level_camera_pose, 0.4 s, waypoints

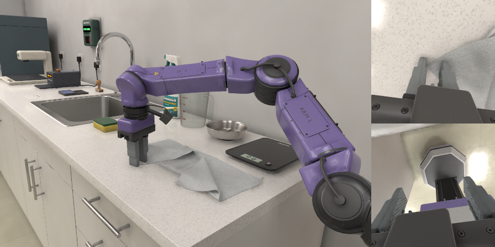R 622 177 479, 0 100 0, 66 0 -75, 94. L -120 315 717, 2 100 3, 53 -4 84, 23. Camera 1238, 1 28 96, 100 -3 0
R656544370500600500566500425094 L470579429502600503553496584023

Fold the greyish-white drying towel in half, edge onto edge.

L470579429502600502553497584011
